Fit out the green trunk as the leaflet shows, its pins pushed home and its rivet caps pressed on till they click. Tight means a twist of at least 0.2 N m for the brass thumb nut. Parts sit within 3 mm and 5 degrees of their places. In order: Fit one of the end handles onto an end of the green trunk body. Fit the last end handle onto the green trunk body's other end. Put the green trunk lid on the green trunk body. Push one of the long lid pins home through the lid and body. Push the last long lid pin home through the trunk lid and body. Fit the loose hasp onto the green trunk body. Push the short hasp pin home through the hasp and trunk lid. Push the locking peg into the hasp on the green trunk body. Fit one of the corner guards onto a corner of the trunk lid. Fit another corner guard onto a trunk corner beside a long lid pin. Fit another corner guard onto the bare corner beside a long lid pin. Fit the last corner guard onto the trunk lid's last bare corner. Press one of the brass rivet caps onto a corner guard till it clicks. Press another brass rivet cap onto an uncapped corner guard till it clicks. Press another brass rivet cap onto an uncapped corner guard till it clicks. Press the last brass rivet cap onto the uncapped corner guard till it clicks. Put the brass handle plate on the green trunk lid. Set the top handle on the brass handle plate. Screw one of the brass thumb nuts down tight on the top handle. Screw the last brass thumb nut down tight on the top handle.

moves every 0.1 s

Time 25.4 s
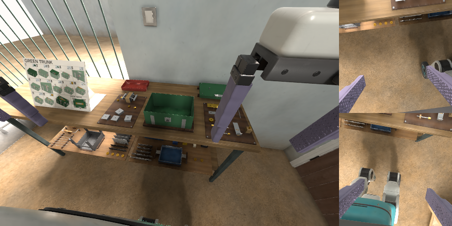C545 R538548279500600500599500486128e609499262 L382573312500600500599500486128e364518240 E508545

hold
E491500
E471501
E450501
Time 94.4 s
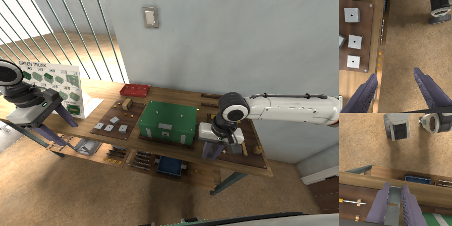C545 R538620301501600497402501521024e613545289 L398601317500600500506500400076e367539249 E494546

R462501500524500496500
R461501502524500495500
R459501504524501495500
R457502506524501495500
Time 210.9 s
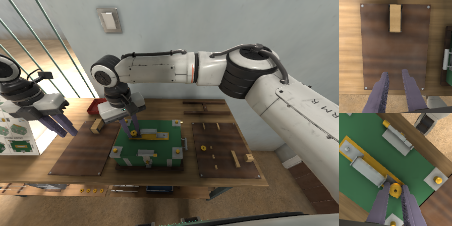C545 R463602318500600500409500458023e537530306 L402597315500600500599500514028e367538249 E494546

R500500500500556500500
R500500500500557500500e500495499
R500500500500557500500
R500500500500556500500e500492498
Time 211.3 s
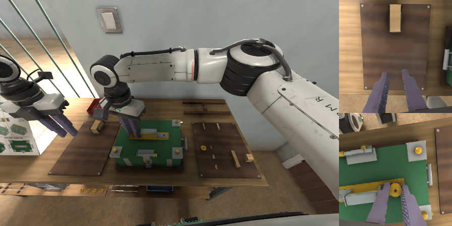C545 R463602318500600500409500540023e537527306 L402597315500600499599500514028e367538249 E494546

R500500500500556500500
R500500500500556500500
R500500500500557501500e500494499
R500500500500557501500
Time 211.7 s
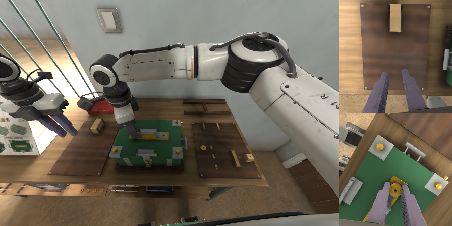C545 R463602318500600500470500595023e537524305 L402597315500600499599500514028e367538249 E494546

R500500500500556500500e499491497
R500500500500556500500
R500500500500556500500
R500500500500557500500e498492497
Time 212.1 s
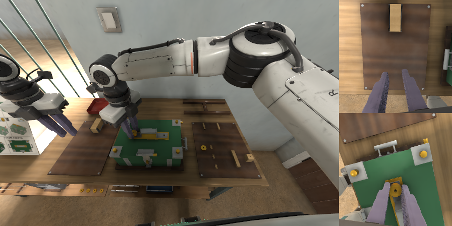C545 R463601318500600500552500586023e536521304 L402597315500600499599500514028e367538249 E494546

R500500500500557500500
R500500500500556500500e498490496
R500500500500556500500
R500500500500556500500e498490496
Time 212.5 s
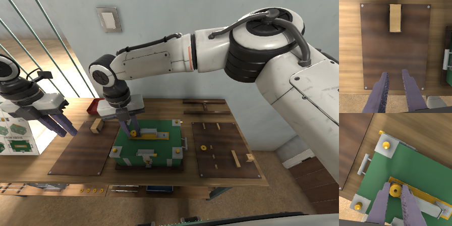C545 R463601318501600500598499518023e534517303 L402597315500600499599500514028e367538249 E494546

R500500500500557501500
R500500500500557500500e497490495
R500500500500556500500
R500500500500556500500e496489494
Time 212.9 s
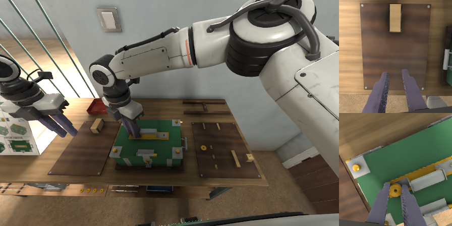C545 R463602318501600500578499438023e533513301 L402597315500600499599500514028e367538249 E494546

R500500500500556500500
R500500500500553500510
R500500500500533500506
hold
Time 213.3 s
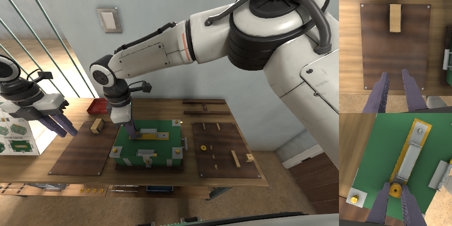C545 R463602318500600499519499402023e531510299 L402597315500600499599500514028e367538249 E494546

R500500500500502500500
Re499497498
hold
R500500500500495500500
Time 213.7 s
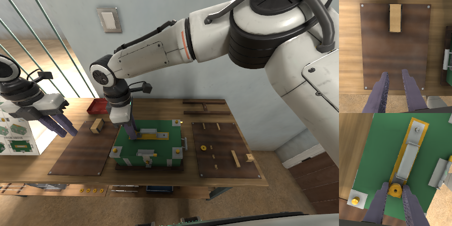C545 R463602318500600500517499401029e531509298 L402597315500600499599500514028e367538249 E494546

R500500500500476500500
R500500500500456500500
R500500500500446500500e505509505
R500501500500444500500
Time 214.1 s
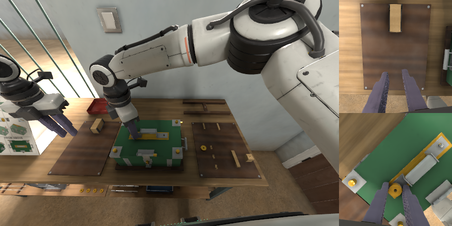C545 R463602318500600500567500425029e533512300 L402597315500600499599500514028e367538249 E494546

R500500500500444500500
R500500500500444500500e504507504
R501500501500444500500
R500500500500444500500
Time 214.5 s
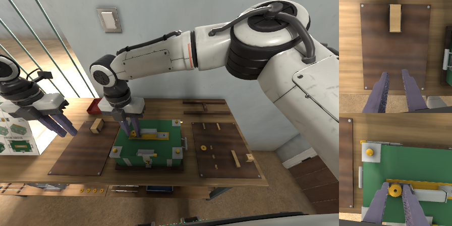C545 R463602318500600500600500501029e535517303 L402597315500600500599500514028e367538249 E494546

R500500500500444500500e502508503
R500500500501444500500
R500500500501444500500
R500501500500444499500e501507502
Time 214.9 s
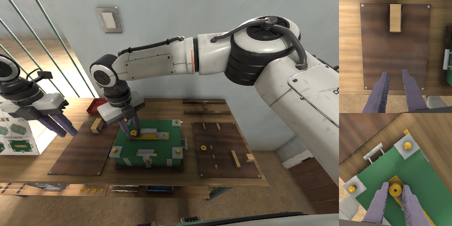C545 R463601318500600500566500575029e536520304 L402597315500600499599500514028e367538249 E494546

R500500501500444500500
R500500500500444500500
R500500499500444500500e501507502
R500500500501444500500
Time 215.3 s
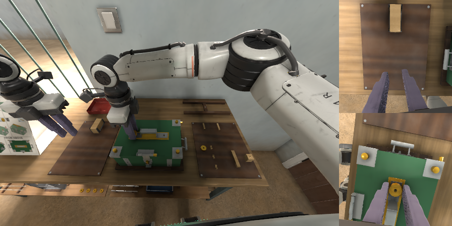C545 R463602318500600500487500599029e537524305 L402597315500600499599500514028e367538249 E494546

R500500500501444500500e501506502
R500500500500444500500
R500500500500444500500e500504501
R500501501500444500500
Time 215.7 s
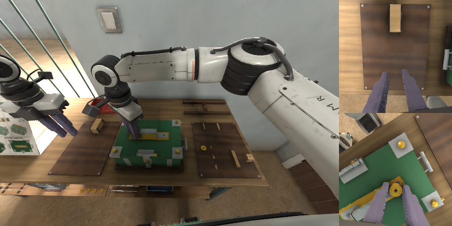C545 R463602318500600500417500556029e537527306 L402597315500600499599500514028e367538249 E494546

R500500500501444500500
R500500500501444500500e500505501
R500500500500444500500
R499500500500444500500e499502500
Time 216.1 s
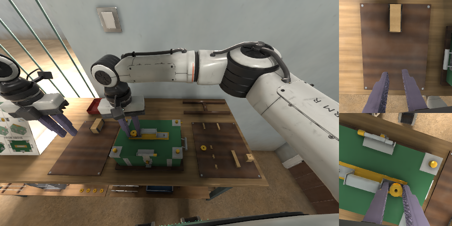C545 R463602318500600500403500476029e537529306 L402597315500600499599500514028e367538249 E494546

R500500500500444500500
R500500500500448500471
R500500500500467500500
hold
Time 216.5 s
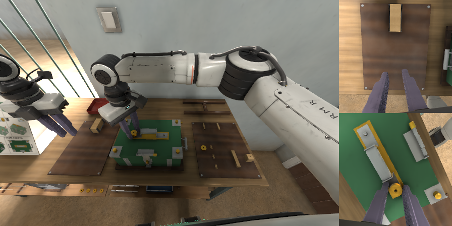C545 R463602318500600499442499419029e537531307 L402597315500600499599500514028e367538249 E494546

hold
R500500500500500500500
hold
hold
hold
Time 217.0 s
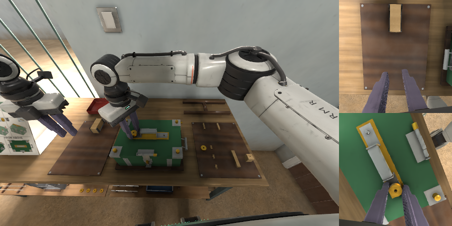C545 R463602318500600499443499418023e537531307 L402597315500600499599500514028e367538249 E494546

hold
hold
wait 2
R500500500500523500500e500494499
R500500500501547500500
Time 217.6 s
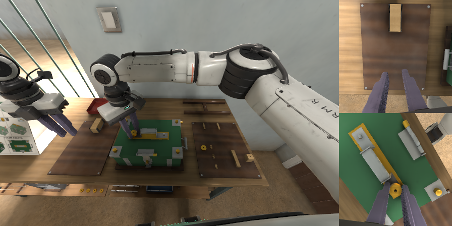C545 R463601318500600500425500434023e537529306 L402597315500600499599500514028e367538249 E494546

R500500500501556500500
R500500500500556500500e499497500
R500500500500556500500
R500500500500556500500e498495499
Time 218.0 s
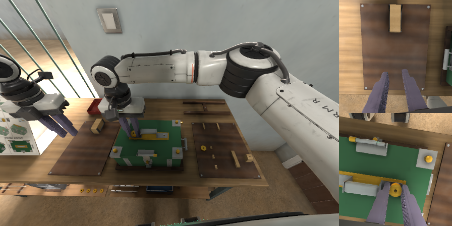C545 R463602318500600500401500512023e537529306 L402597315500600500599500514028e367538249 E494546

R500500500500556500500
R500500500500556500500e499492498
R500500500500556500500
R500500500500556500500
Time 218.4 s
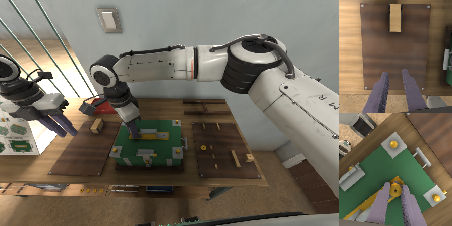C545 R463602318500600500443500582023e537526306 L402597315500600499599500514028e367538249 E494546

R500500500500556500500e499493498
R500500500500556500500
R500500500500556501500e500494499
R500500500500556501500e500492498
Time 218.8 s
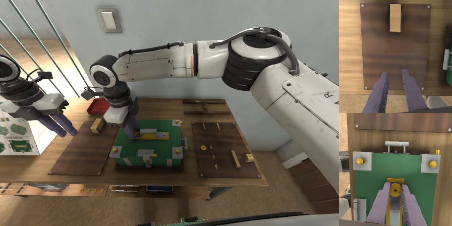C545 R463602318500600500523500597023e536523305 L402597315500600499599500514028e367538249 E494546

R500500500500556500500
R500500500500557500500e498491497
R500500500500557500500
R500500500500556501500
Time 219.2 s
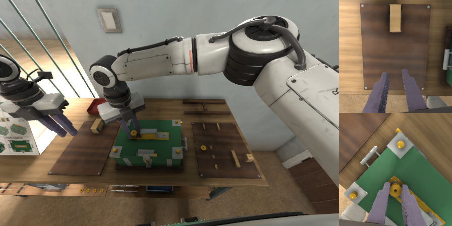C545 R463602318500600500589500546023e535520304 L402597315500600499599500514028e367538249 E494546

R500500500500556501500e498491497
R500500500500556501500
R500500500500556501500e497490496
R500500500500556501500
